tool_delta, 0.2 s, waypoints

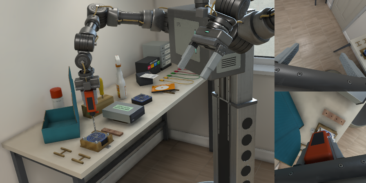R -278 545 1355, 0 100 0, 100 0 9, 42. L 129 264 827, -59 76 -26, -38 2 93, 110. Base. Camera 1520, -4 35 93, 99 10 0

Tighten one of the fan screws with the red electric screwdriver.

R500500505500500501490 L501500501500500500500 B500500500
